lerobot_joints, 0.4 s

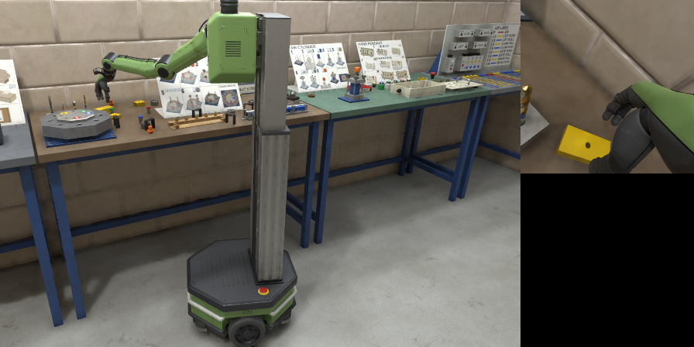R joints 46 32 46 -67 36, 626 -548 927, -1 -1 -100, 57 -82 0, 58, tips 15 10 124, 24 83 125, 6 84 125, -10 40 66. Torso joints 749. Base. Camera 203 1627 1472, -16 -90 -41, -99 16 3
{"j1.pos": 46.4, "j2.pos": 32.5, "j3.pos": 46.1, "j4.pos": -66.7, "j5.pos": 36.4, "grip.pos": 61, "thumb_x.pos": 14.8, "thumb_y.pos": 10.0, "thumb_z.pos": 124.3, "index_x.pos": 23.8, "index_y.pos": 83.0, "index_z.pos": 125.3, "middle_x.pos": 6.0, "middle_y.pos": 83.6, "middle_z.pos": 124.8, "ring_x.pos": -10.1, "ring_y.pos": 40.4, "ring_z.pos": 66.0, "t1.pos": 748.9, "forward.pos": 0.0, "left.pos": 0.0, "turn_left.pos": 0.0}

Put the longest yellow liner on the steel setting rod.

{"j1.pos": 46.3, "j2.pos": 32.2, "j3.pos": 45.4, "j4.pos": -65.7, "j5.pos": 36.7, "grip.pos": 61, "thumb_x.pos": 15.5, "thumb_y.pos": 10.7, "thumb_z.pos": 124.2, "index_x.pos": 23.7, "index_y.pos": 82.9, "index_z.pos": 125.1, "middle_x.pos": 5.9, "middle_y.pos": 83.6, "middle_z.pos": 124.7, "ring_x.pos": -10.1, "ring_y.pos": 40.9, "ring_z.pos": 65.5, "t1.pos": 748.8, "forward.pos": 0.0, "left.pos": 0.0, "turn_left.pos": 0.0}
